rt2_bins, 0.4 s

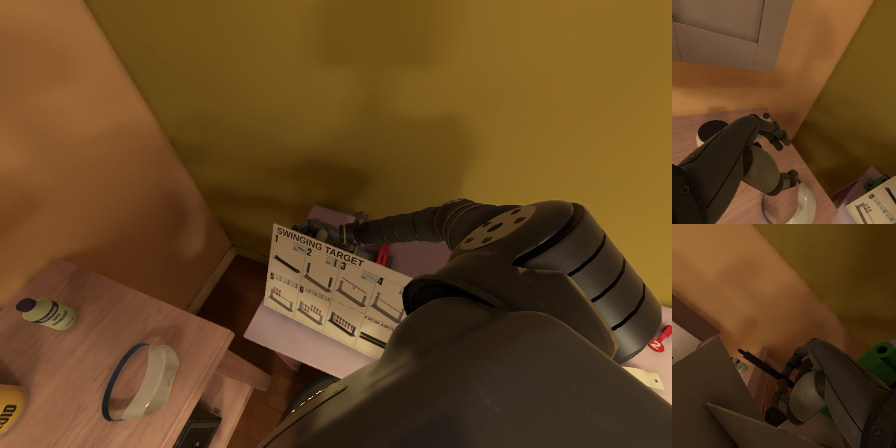R 486 -212 116, 0 100 -6, 100 0 5, 0, tips 20 37 106, 19 55 108, 6 45 63, -10 43 56, -22 42 51. L 427 332 343, 20 -79 -58, -97 -25 1, 38, tips 15 -20 124, 24 -73 126, 6 -73 125, -10 -40 66, -21 -39 59. Base. Head -40 54. Camera 104 -46 775, 45 -38 -81, -64 -76 0

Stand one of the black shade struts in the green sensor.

0 132 123 132 137 132 128 253 128 128 128 128 128 128 128 128 128 128 128 128 128 128 128 128 128 128 128 128 128 154 128 128 128 128 128 128 128 128 128 128 128 128 128 128 128 128 128 128 128 128
